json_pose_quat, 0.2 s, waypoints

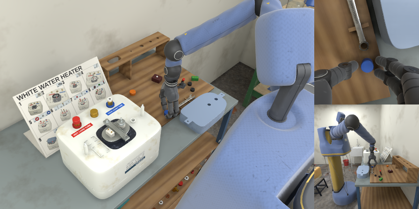R 616 -275 38, 1 0 -100, -96 29 0, 36, tips 0 -30 176, 15 29 178, -15 28 178. Base. Camera -84 528 1113, 50 -52 -70, -67 -74 7
{"arm": {"position": [0.616, -0.275, 0.038], "rotation": [0.003, -0.597, 0.803, 0.000], "gripper": 0.036, "thumb": [0.000, -0.030, 0.176], "index": [0.015, 0.029, 0.178], "middle": [-0.015, 0.028, 0.178]}, "base": [0.000, 0.000, 0.000]}

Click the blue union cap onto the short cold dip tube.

{"arm": {"position": [0.616, -0.276, 0.038], "rotation": [0.004, -0.597, 0.803, 0.000], "gripper": 0.032, "thumb": [0.000, -0.027, 0.176], "index": [0.015, 0.025, 0.178], "middle": [-0.015, 0.025, 0.178]}}
